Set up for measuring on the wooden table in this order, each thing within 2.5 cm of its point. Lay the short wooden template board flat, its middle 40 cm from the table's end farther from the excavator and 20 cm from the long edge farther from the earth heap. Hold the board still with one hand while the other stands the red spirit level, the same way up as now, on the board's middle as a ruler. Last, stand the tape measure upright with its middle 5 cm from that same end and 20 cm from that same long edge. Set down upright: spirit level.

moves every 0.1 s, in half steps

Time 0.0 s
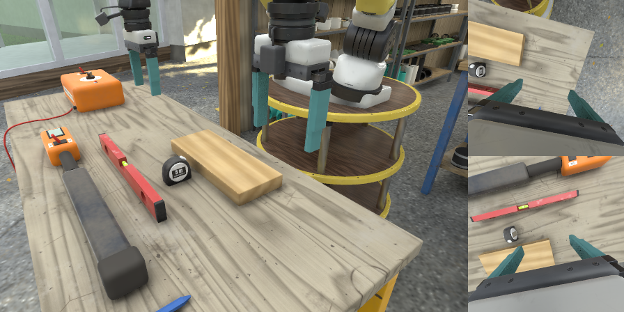C530 R439565456500600500441500581110e499467514 L519559365500600500559500419110e571464432

R501498502 L501498502
R506504508500492500500 L501504511500508500500
R515512517500478500491 L502512523500522500491
R518516525500468500500 L502518532500530500500
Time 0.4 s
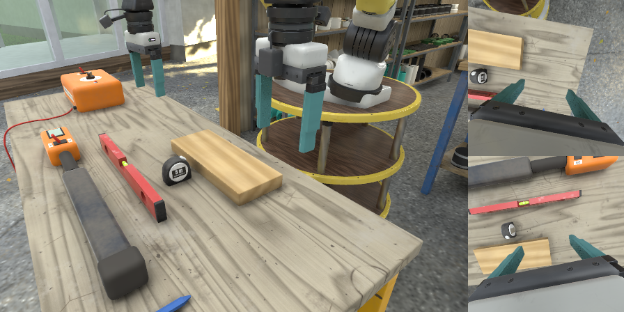C530 R440566457500600500435500576110e499466515 L519560367500600501552500415101e572464432

R522518527500464500481 L501522535500534500491
R522520527500462500500 L500526538500538500500
R522522527500462500492 L502526537498538501491
R522522527500464500500 L502526537498538501500
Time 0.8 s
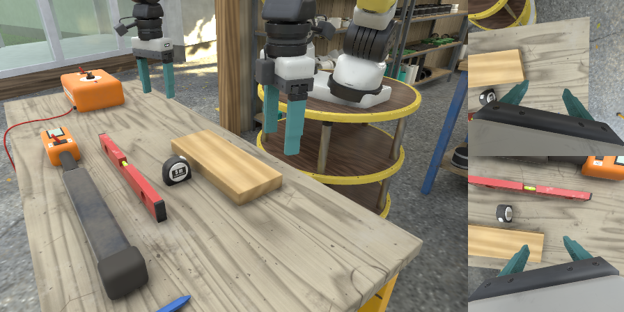C530 R444571463500600500417500555083e500464520 L519566374500600500527500404083e574461434

R521522526500464500493 L502526537500538500493
R521522526500462500500 L503528534500538500500
R521524526499462498500 L500528533500536500500
R520524524500462500500 L502528532500536500500
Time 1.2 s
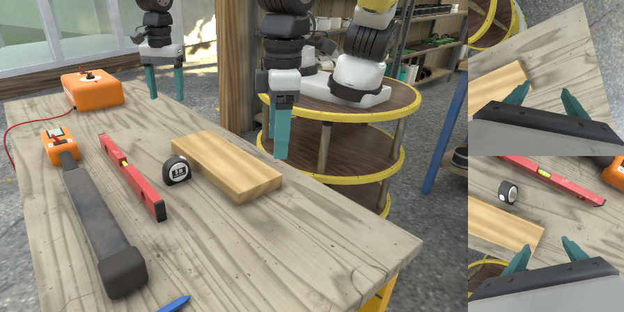C530 R449577469500600500403500526076e500462524 L519573382500600500495500400076e575460435

R518526525500464500500 L500530533500538500500
R520526524500464500500 L501532530500538500500
R518526525500462500500 L500532529500538500500
R518528520498462501500 L502534528500536500500
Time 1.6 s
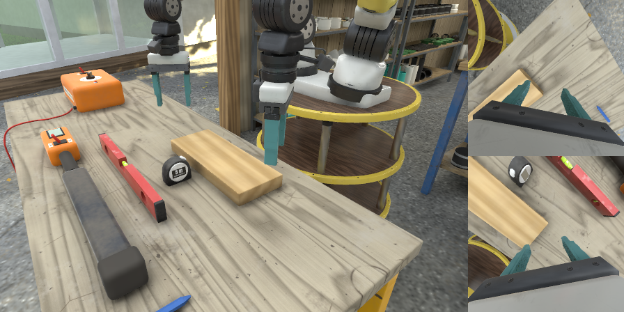C530 R453583474500600500400500498076e499462527 L519580388500600500467500406076e575461434

R517530521500464500500 L501534526501536502500
R517530518500464500500 L500536524501538502500
R515530517500462500500 L502538523500538500500
R513532518500462500500 L501538522500536500500
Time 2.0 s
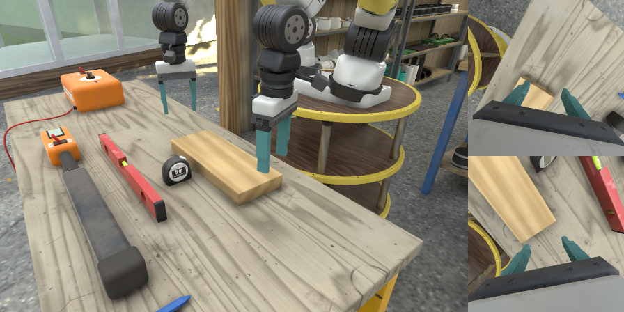C530 R456590477500600500405500470076e497463530 L519589393500600500442500419076e575463432

R514534516500464500500 L501538517500536500500
R512534512500466500500 L501536517500536500500
R510530511500468500500 L502534514498532501500
R507524510499474498500 L502526510498526501500
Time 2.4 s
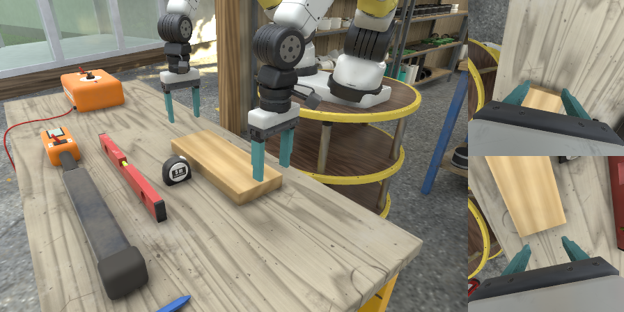C530 R458597480500600500414500449076e493465530 L519596396500600500425500434076e573466429

R504516505500482500500 L502518508500518500500
R502510504500490500500 L500510504500510500500
hold
hold
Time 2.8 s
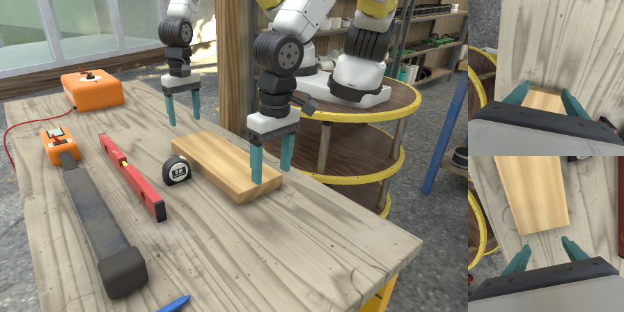C530 R458599480500600500419500441076e492467530 L519599397500600500419500441076e573467427

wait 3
R503498501
R504496503 L503498501
hold
hold
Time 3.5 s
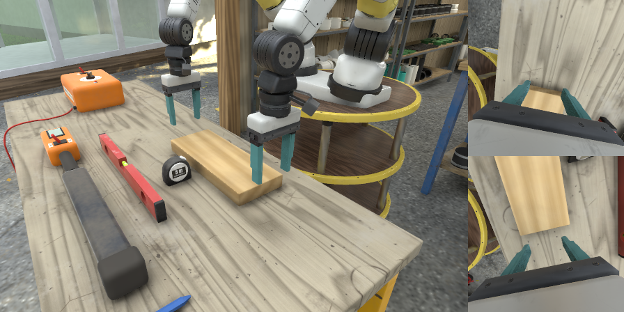C530 R458599480500600500419500441076e492466531 L519599397500600500419500441076e573467427

R501502502 L501500502
R501516502 L501514502
R501532502 L501532502
R503548501 L501548502
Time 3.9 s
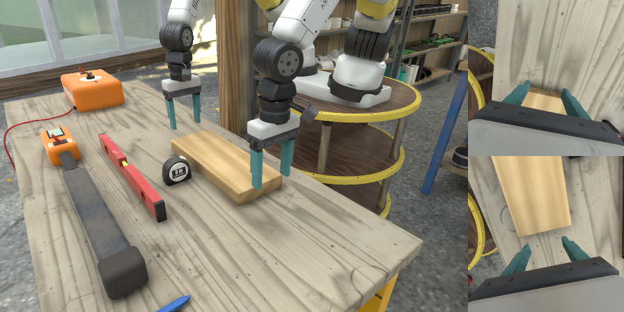C530 R458604480500600500419500441076e490468529 L519604397500600500419500441076e571469426

R503556501 L499556503
R505548496 L496548506
R508532489 L494532510
R512516488 L493516514
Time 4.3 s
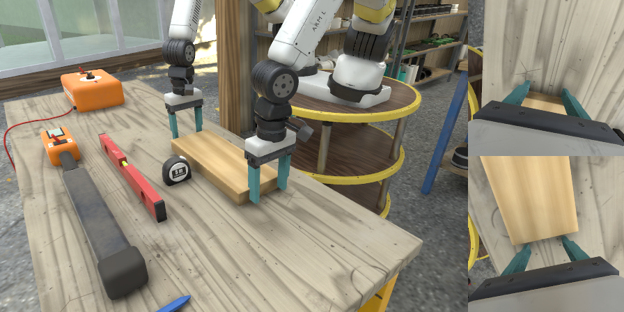C530 R460613479501600500419501442076e487474524 L518613398500600500419500441076e566474423

R511506486 L491506518
R513502485 L489500519
R512500488 L492498515
R512498488 L492498515501500502500
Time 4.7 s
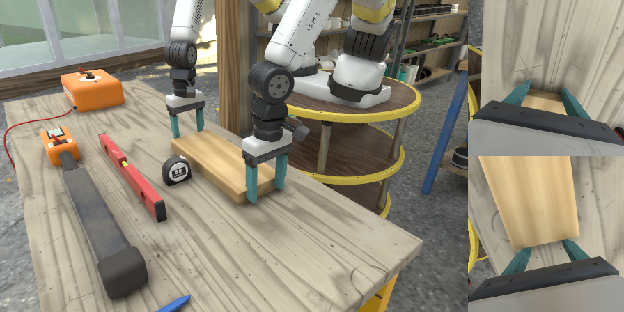C530 R461614477500600501419501441076e487474522 L517614399501600499419500441076e564475424

hold
hold
R511488486 L492488515
R515478484 L492478511501502502500
R525468477497508499500 L485468492501508502500
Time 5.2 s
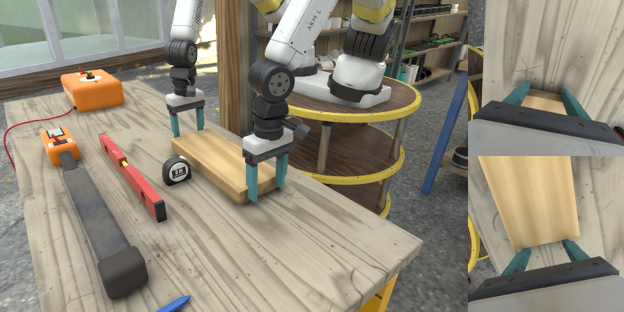C530 R461612477500600501419501441076e488473522 L517612399501600499419500441076e565474424

R537466467497514499500 L477466471501514502500
R550472452497522499500 L473474447502522504500
R563484442497526499500 L469486430504526503500
R569490435496528502500 L470494426503528501500
